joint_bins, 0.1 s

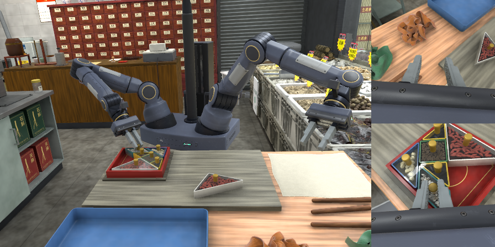R joints 51 49 67 127 111 -20 -8, 415 -47 78, 29 69 -66, 92 -39 0, 15. L joints 31 34 -46 64 71 84 71, 485 589 199, 73 -35 -59, -44 -90 0, 40. Torso joints 449. Camera 1281 583 538, -85 -40 -34, -41 91 -5

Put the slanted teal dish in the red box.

128 128 128 128 128 128 128 93 128 128 128 128 128 128 128 94 128
